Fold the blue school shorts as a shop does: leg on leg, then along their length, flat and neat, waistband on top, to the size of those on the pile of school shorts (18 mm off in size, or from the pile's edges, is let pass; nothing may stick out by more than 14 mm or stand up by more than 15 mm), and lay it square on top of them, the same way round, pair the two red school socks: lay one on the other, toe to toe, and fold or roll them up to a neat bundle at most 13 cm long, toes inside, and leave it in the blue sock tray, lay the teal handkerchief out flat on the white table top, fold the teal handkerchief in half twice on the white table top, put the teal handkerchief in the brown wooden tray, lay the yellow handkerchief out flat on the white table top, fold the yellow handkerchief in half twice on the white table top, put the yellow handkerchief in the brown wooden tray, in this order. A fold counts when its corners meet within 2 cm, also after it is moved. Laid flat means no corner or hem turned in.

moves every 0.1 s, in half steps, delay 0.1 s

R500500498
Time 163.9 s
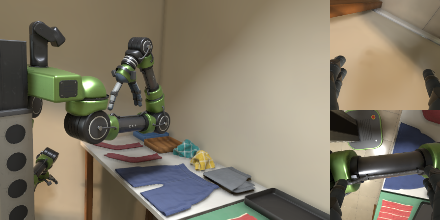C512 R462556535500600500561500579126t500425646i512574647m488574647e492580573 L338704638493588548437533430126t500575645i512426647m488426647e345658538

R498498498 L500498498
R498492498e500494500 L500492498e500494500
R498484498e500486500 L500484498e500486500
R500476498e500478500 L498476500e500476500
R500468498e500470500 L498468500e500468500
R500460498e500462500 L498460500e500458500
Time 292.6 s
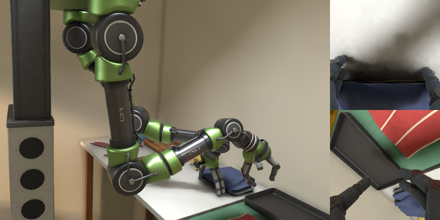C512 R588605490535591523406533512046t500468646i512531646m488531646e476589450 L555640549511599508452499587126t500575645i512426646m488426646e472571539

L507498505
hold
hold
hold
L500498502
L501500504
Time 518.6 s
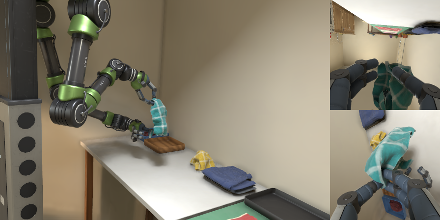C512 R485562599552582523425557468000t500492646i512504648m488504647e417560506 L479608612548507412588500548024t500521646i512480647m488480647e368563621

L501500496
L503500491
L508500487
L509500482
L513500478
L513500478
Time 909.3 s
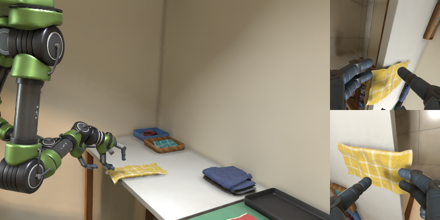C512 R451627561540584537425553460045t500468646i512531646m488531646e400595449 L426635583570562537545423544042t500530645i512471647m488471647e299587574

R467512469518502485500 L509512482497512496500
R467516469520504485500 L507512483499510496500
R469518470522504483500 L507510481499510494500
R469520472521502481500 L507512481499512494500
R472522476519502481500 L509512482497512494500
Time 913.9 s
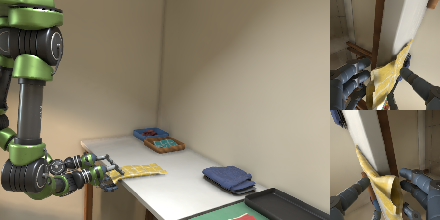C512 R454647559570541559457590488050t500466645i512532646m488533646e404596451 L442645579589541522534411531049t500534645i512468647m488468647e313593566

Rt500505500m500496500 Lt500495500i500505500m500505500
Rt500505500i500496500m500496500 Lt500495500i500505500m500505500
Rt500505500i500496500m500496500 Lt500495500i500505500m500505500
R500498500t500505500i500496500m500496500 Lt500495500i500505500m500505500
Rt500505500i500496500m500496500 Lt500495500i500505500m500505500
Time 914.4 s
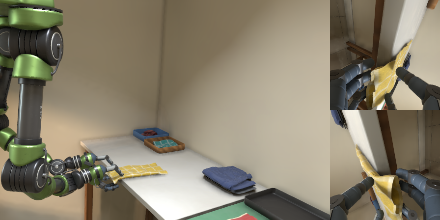C512 R453646559570541559457590488036t500474646i512526646m488527646e404595451 L442645579589541522534411531034t500526645i512475647m488475647e313593566

Rt500505500i500496500m500496500 Lt500495500i500505500m500505500
Rt500505500i500496500m500496500 Lt500495500i500505500m500505500
Rt500505500i500496500m500496500 Lt500495500i500505500m500505500
Rt500505500i500496500m500496500 Lt500495500i500505500m500505500
Rt500505500i500496500m500496500 Lt500495500i500502500m500505500
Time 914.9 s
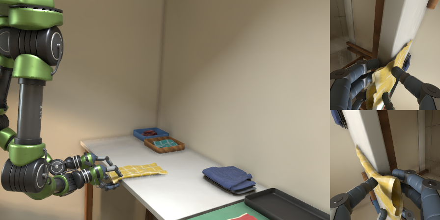C512 R454646559570541559457590488023t500481646i512520646m488521646e404595451 L442645579589541522534411531020t500519645i512482647m488482647e313593566

Rt500506500i500496501m500496501 Lt500495500i500500499m500505500
Rt500506499i500496500m500496500 Lt500495500m500505500
Rt500501499i500495500m500495500 Lt500495500m500505500
Rt500501499i500494500m500495500 Lt500494500m500505500
Ri500495500m500495500 Lt500499499i500499500m500505500
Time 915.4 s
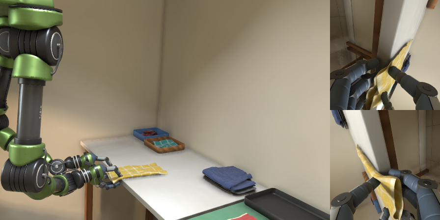C512 R454646559570541559458590488014t500484646i512514647m488515647e404595451 L442645579589541522533411531011t500513646i512481646m488489647e313593566

Ri500495500m500495500 Lm500505500
Ri500495500m500495500 Lm500505500
Ri500495500m500495500 Lm500506500
Ri500494500m500495500 L500500500m500504499
Ri500494500m500495500 Lt500489496i500507498m500508496
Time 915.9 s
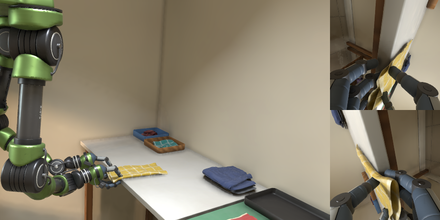C512 R453646559570541559458590488008t500483646i512508647m488508647e404595451 L442645578589541522534411531010t500514646i512481646m488495648e313593566

Ri500493499m500495500 Lt500480490i500515495m500515491
Ri500496498m500499499 Lt500474485i500519492m500519488
Rt500511496i500489495m500493497 Lt500477487i500514494m500518490
Rt500520491i500484491m500488493 Li500509496
Rt500525488i500481490m500483491 Lt500481490
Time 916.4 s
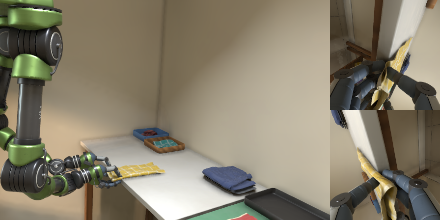C512 R453646559570541559457590488003t500484646i512504647m488503646e404595450 L442645578589541522533411531000t500507642i512492643m488498645e313593566

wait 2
R502502500t500522489 L500504502
R502500500 L500502500
R500498498 L500500500
R500498498 L498500500
R499498496 L498498500
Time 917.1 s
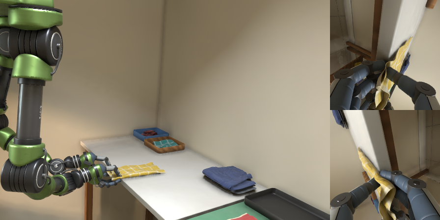C512 R453645559570541559458590488000t500486644i512501646m488502646e404595450 L442644578589541522533411531000t500506642i512492643m488497645e313593566

R497496496 L496498499
R497496496 L496496499m500519490
R497494496 L496496499
R497496496 L496494499t500484491i500507497m500517491
R497494496 Lt500483491i500508497m500518491
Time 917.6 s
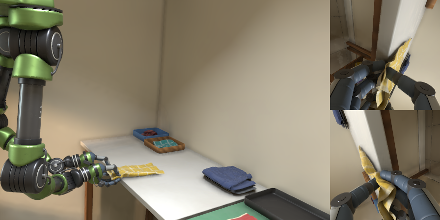C512 R453644559570541559457590488000t500488644i512500645m488501645e404595449 L441644578589541522534411531000t500506642i512492643m488497646e312593566

R497494496 L496496499t500482490i500509497m500519490
R497494496 L496496499i500509496
R497494496 Lt500481490
Lm500520490
L498498500i500509496
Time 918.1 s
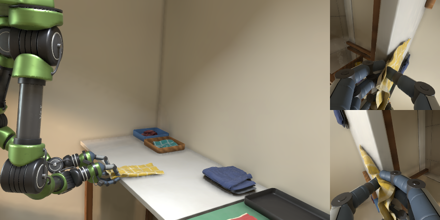C512 R452643558570541559457590488000t500488644i512500645m488501645e404595448 L441643578589541522534411531000t500506642i512492643m488497646e311592567

Lt500481489i500510496m500521489
hold
hold
Li500510495
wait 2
R502494498499500504500 L498494500499500504500
R502488498495500509500 L500488500496500511500
R502478498493500517500 L500480502493500517500
R502474498489500522500 L500474502489500522500
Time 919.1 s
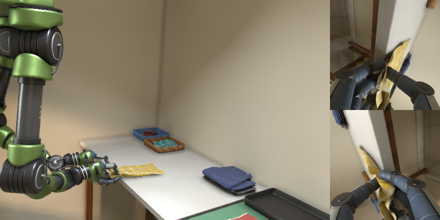C512 R452642558568544558455588486000t500488644i512500645m488501645e404595447 L441642578587545521537413532000t500505643i512492643m488496646e310592567

R506470499488500526500 L503472504488500526500
R508472501488500528500 L507472505488500528500
R513472504488502528500 L511474506488500528500
R515474506486502528500 L513472508488500528500
R517474506486500526500 L514472510488500528500
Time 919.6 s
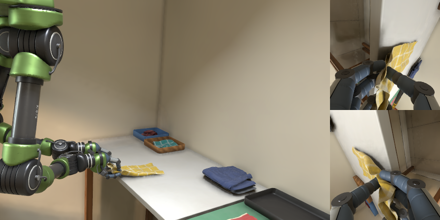C512 R453637559558561553438576479000t500488644i512500645m488501645e402593443 L442637578577562516553425540000t500505643i512492643m488496646e307591565

R519474505488500526500 L516472510488500526500
R519474505488500526500 L518474509488500526500
R521474507488502528500 L518476509488500528500
R521474507488500528500 L520476511486500528500
R524474509488500528500 L520476511486500528500
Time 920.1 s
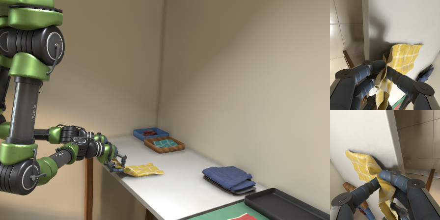C512 R457633561544577547424560473000t500488644i512500645m488501646e399594446 L445632580563577510566441546000t500505643i512493643m488496646e312593562

R524476509486500528500 L520478511486500528500
R526476508486500528500 L520478511488500530500
R526478508486500528500 L522478513488502530500
R528476510486500528500 L524478513488502530500
R528476510486500528500 L524478514486500528500
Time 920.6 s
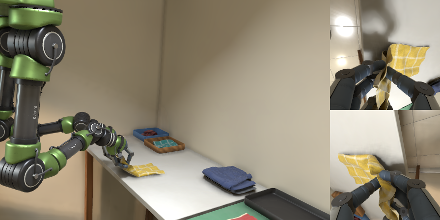C512 R461629563526588539414540468000t500489644i512499645m488501646e398596455 L450628582545589502576460551000t500505643i512493643m488496646e325596562

R528478510486500528500 L524480514486500528500
R528480510486500526500 L524480514486500528500
R528482510486502526500 L524482514488500530500
R530484512488502526500 L525486516488500530500
R532486513488500528500 L529488518488500528500
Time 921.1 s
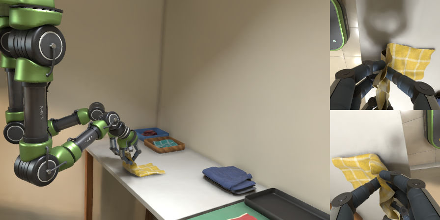C512 R466625566507595530408518465000t500489644i512499645m488501646e403598470 L455625585526596492583482553000t500505643i512493643m488496646e343598564

R537490515488500528500 L531490518488500528500
R537490515486500528500 L531490520488500528500
R536494513486500526500 L531494520488500528500
R536496513487500524500 L531498520490500526500
R536502513489500522500 L531504518489500524500
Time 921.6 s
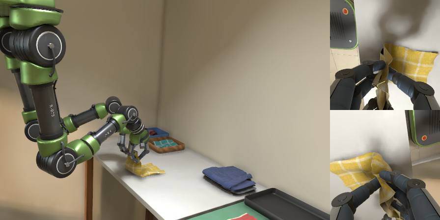C512 R473624569487597521407496464000t500489644i512499645m488501646e414597484 L462623588506598483584504554000t500505643i512493643m488496646e363596568

R534506513489502520500 L531508520491500522500
R534510511491502520500 L529510518491500520500
R534510511491502518500 L529512518493500519500
R534512511492500515500 L527514518493498517500t500481489
R532514511494500513500 L527516518494498515500
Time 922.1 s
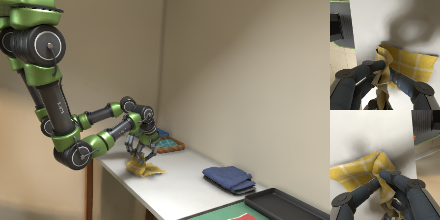C512 R480626572473595514409479465000t500489644i512499645m488501646e424593494 L469626591491597477582521553000t500505643i512493643m488496646e377591573

R530518512494500513500 L525518518494500513500
R530518510494502513500 L525518516496500513500
R530518510494502513500 L525520516496500513500
R530518510494502511500 L523520517496500513500
R526516508493500509500 L519518515496500511500
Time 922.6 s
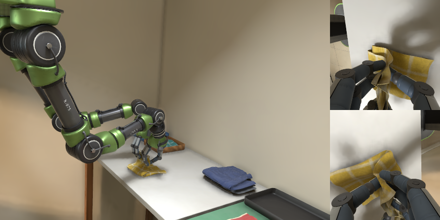C512 R486630575463592510411468467000t500489644i512499645m488501646e432589501 L475630594481594472580531552000t500505643i512493643m488496646e388586576

R521514505495500509500 L514514512496500511500
hold
L501502504
hold
hold
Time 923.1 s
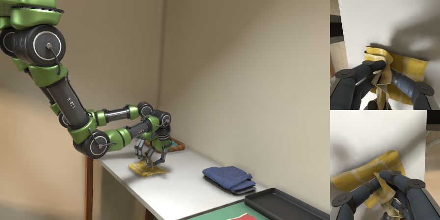C512 R489633576458590508413463467000t500489644i512499645m488501646e436586505 L477632596476592470578537551000t500505643i512493643m488496646e394581579

hold
R507502505497502505500 L503504506499500506500
R512506512493500509500 L509506507496500511500
R516508514492500513500 L513510508494500515500
R518510511492500515500 L514510510494500515500
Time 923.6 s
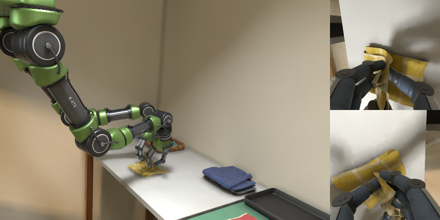C512 R489633578455589506415459468000t500489644i512499645m488501646e438585506 L478633596472591468576541550000t500505643i512493643m488496646e396580580

R518510509492502515500 L514512510494500515500t500483490i500508496m500519490
R515510508492502515500 L511510508492498515500t500485492i500506497m500518491
R511508506494500513500 L509508507494498513500t500484492i500507497
R507506505496500511500 L507506505496500511500t500482490i500509496m500520490
R504502501497500507500 L503502504497500507500t500481489i500510496m500521489
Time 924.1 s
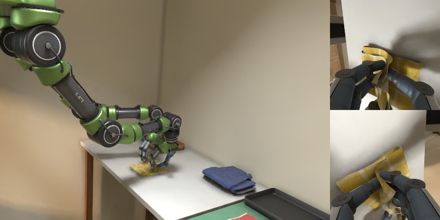C512 R493636580445584501420448471000t500489643i512499645m488501646e446578513 L481636598462585463571552548000t500505643i512492643m488496647e406571583

L500500502499500504500t500483490i500509496m500520490
Lt500488494i500504498m500515493
Lt500493497i500499500m500511495
L496498499t500491496i500502499m500513494
Lt500488494i500505498m500515493
Lt500486493i500507497m500517492
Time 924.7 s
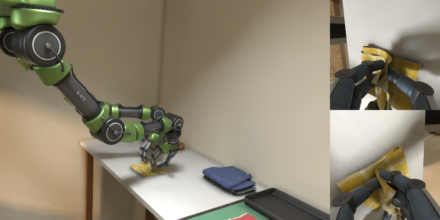C512 R493636580443582500421446471000t500489643i512499645m488501646e448576514 L482636598460584463570554547000t500505643i512491644m488496647e410567585

Lt500485492i500508497m500518491
Lt500482490i500509496m500520490
Ri500486492 Lt500481489i500510495m500521489
R500498500t500512494i500494496m500493495 L498498500t500489494i500504498m500513493
R500496500t500495500i500513501m500512500 L500496502t500509500i500490501m500492498
R502494502t500480502i500525502m500523501 L503494504t500524503i500477503m500475500
R505494503t500475503i500530502m500530502 L503494504t500525504i500476503
R505494505502500498500t500482502i500524501m500523501 L505492503502500498500t500522502m500477501
R505492503i500513500 L505492503501500496500t500511500m500488500
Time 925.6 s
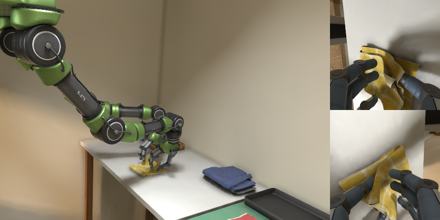C512 R494636580443582500421446471030t500473645i512520647m488521647e449575515 L482636599460584463569554547030t500524645i512474646m488478647e410566585

R505492503t500498500 L505492503m500494500
R505492503502500498500m500501500 L505494503t500501500i500499500
R505492503 L505494503502500498500
R505494503501500496500 L505492503501500496500
R505492503 L505492503
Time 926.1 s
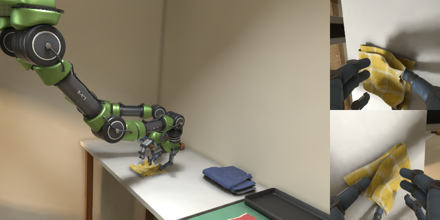C512 R495635581445583501420447471050t500466646i512533647m488533647e450574515 L484634600462585463570553548050t500534646i512467647m488467647e411565585

R505494503 L505492503
R505494503502500498500 L505494503502500498500
R505494503501500496500 L505494503
R507494505 L505494503502500498500
R505494505 L505492503502500498500
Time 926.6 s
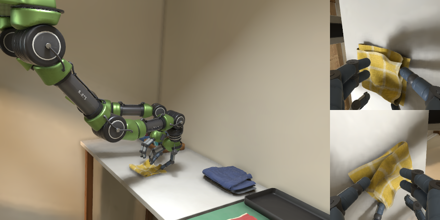C512 R497634582447584502419449470050t500466646i512533647m488533647e450574516 L485633601464586464571551548050t500534646i512467647m488467647e411565586

R505494503502500498500 L503494504501500496500
R505492503503500495500 L503494504501500496500
R505490503503500493500 L503492504503500493500
R505490503505500491500 L505490503505500491500
R500486502506500487500 L502486502508500485500
